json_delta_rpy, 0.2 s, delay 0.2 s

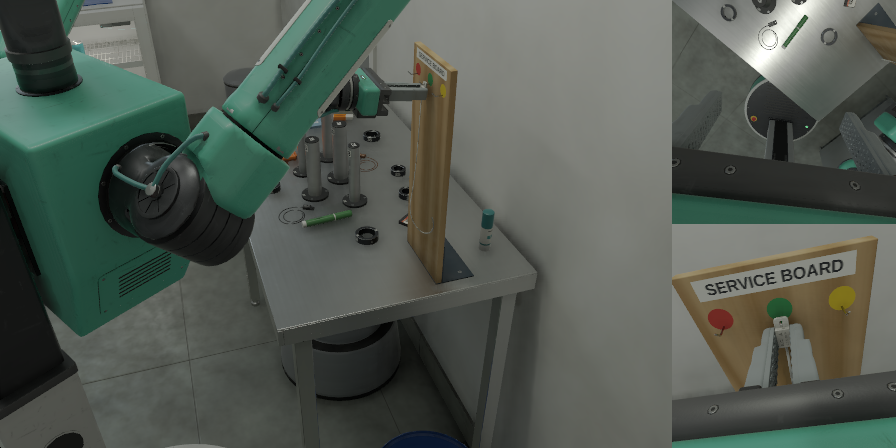R 609 -181 388, 84 -52 -15, -53 -85 0, 12. L 594 96 515, 0 0 -100, 0 -100 0, 110. Camera -253 -788 821, 60 57 -56, 67 -74 -3

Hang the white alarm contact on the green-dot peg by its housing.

{"right": {"position": {"x": 0.4, "y": 0.3, "z": 0.2}, "rotation": {"roll": 0.1, "pitch": 0.2, "yaw": 0.0}, "grip": 0.41}, "left": {"position": {"x": 0.0, "y": -0.1, "z": 0.0}}}
